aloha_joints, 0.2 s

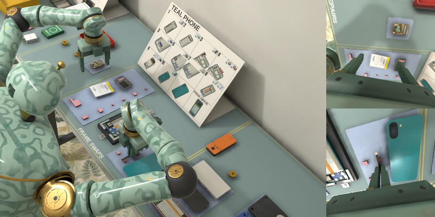R joints 136 37 -104 124 -102 96 -125, 457 -126 26, 0 -1 -100, -1 -100 1, 5. L joints 131 50 -91 103 -118 126 -89, 545 250 103, 0 -1 -100, 99 -15 0, 91. Torso joints 116. Base. Camera -48 -757 1145, 48 48 -74, 78 -62 10
[2.294, 0.880, -1.580, 1.798, -2.062, 2.203, -1.556, 0.83, 2.374, 0.639, -1.817, 2.163, -1.787, 1.683, -2.185, 0.04, 0.116, 0.000, 0.000, 0.000]

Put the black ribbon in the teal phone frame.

[2.293, 0.880, -1.580, 1.797, -2.062, 2.202, -1.558, 0.83, 2.401, 0.594, -1.789, 2.105, -1.749, 1.718, -2.213, 0.06, 0.116, 0.000, 0.000, 0.000]
